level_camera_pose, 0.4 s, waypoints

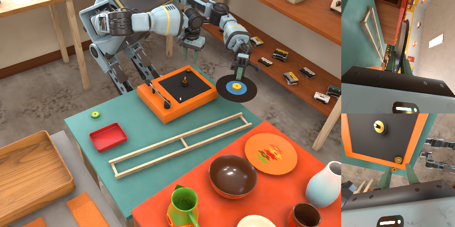R 114 897 1223, 0 100 0, -89 0 45, 39. L 319 898 1079, -27 1 -96, 1 -100 -1, 13. Camera 1030, 2 72 69, 100 -3 0
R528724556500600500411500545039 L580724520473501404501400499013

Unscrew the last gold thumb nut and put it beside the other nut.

R528727555500600500421500562039 L580724520473500404501400500000
